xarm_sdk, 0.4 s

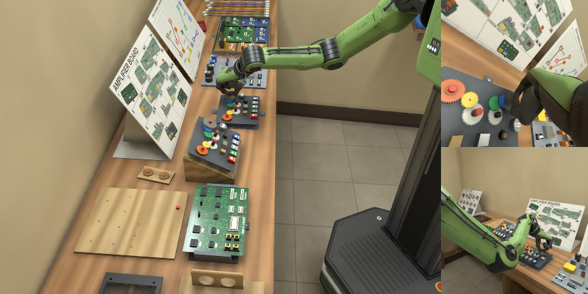R 487 -510 41, -19 -17 -97, 62 -78 1, 0, tips 17 41 104, 20 52 106, 7 44 67, -10 40 59. Base. Camera 992 702 894, -27 -72 -64, -93 37 -2
arm.set_servo_cartesian([486.9, -510.2, 41.2, 179.5, 14.7, 38.4])
arm.set_gripper_position(0)
arm.move_thumb(16.8, 40.8, 104.3)
arm.move_index(19.5, 51.6, 105.5)
arm.move_middle(6.8, 43.5, 67.2)
arm.move_ring(-10.0, 40.4, 59.3)
base.move(0.0, 0.0, 0.0)

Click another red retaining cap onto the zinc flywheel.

arm.set_servo_cartesian([483.0, -510.3, 27.2, 180.0, 15.0, 39.4])
arm.move_thumb(18.0, 45.8, 102.6)
arm.move_index(20.3, 45.0, 104.1)
arm.move_middle(6.8, 44.6, 63.6)
arm.move_ring(-10.0, 42.2, 55.7)
base.move(0.1, 0.0, 0.0)
